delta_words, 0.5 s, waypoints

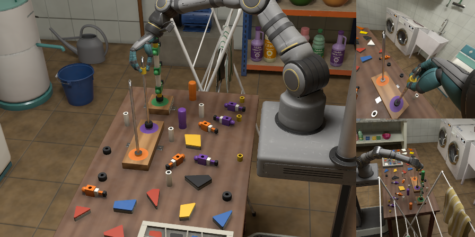R -150 798 1408, 8 93 -37, -98 0 -20, 12, tips 13 26 104, 21 50 106, 5 51 104. Base. Camera 1069, -3 58 81, 100 4 0

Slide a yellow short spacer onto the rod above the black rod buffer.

R down 119 tipaway 0 close 12t500508498i498495498m500498501 B500500500
